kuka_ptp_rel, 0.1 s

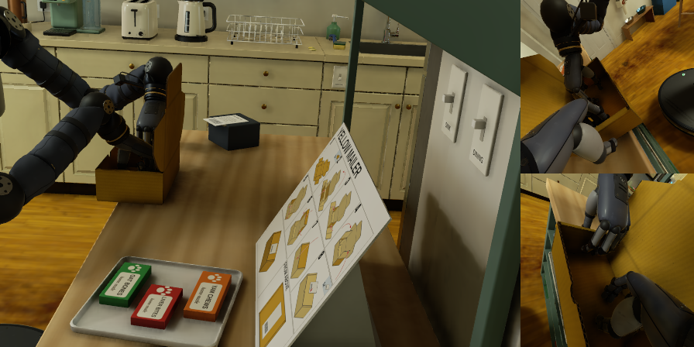R joints 45 27 -58 116 38 -80 29, 468 -15 877, -1 -2 -100, 77 64 -2, 30, tips 15 24 124, 24 69 125, 6 69 125, -10 40 66, -21 39 59. L joints 37 30 -29 105 75 -97 -44, 465 129 902, 0 5 -100, 2 100 5, 18, tips 16 -30 123, 22 -62 124, 4 -63 123, -12 -64 120, -27 -66 109. Torso joints 678. Base. Camera 752 -1355 1425, 1 94 -35, 100 1 5

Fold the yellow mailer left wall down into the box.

R: GRIP(39.5)
L: PTP_REL {A1 1.07, A2 0.02, A3 0.72, A4 0.40, A5 1.28, A6 -0.85, A7 0.99}
L: GRIP(29.9)
L: SET_thumb({thumb_x -1.1, thumb_y 0.1, thumb_z 0.2})
L: SET_index({index_x 0.0, index_y 2.2, index_z -0.1})
L: SET_middle({middle_x 0.0, middle_y 2.0, middle_z 1.1})
